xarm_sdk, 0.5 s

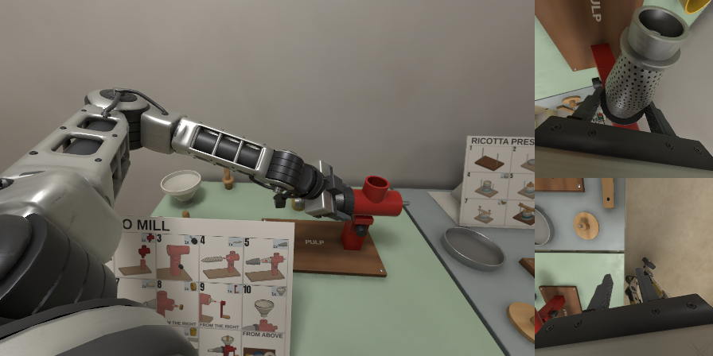R 459 -250 242, 0 0 -100, -62 -78 0, 41. L 525 183 168, 71 -34 -62, 68 53 50, 71. Base. Head 41 34. Camera 107 59 502, 63 54 -56, 66 -75 0
right.set_servo_cartesian([459.4, -249.9, 242.3, 180.0, 0.0, -38.7])
right.set_gripper_position(314)
left.set_servo_cartesian([524.8, 182.8, 167.8, 141.0, 37.7, 101.6])
left.set_gripper_position(549)
base.move(0.0, 0.0, 0.0)
head.move(41.0, 33.9)

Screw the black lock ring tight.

right.set_servo_cartesian([459.5, -250.3, 242.5, 180.0, 0.0, -38.7])
left.set_servo_cartesian([525.2, 183.1, 167.7, 164.4, 43.4, 116.7])
left.set_gripper_position(673)
base.move(-0.1, 0.0, 0.0)
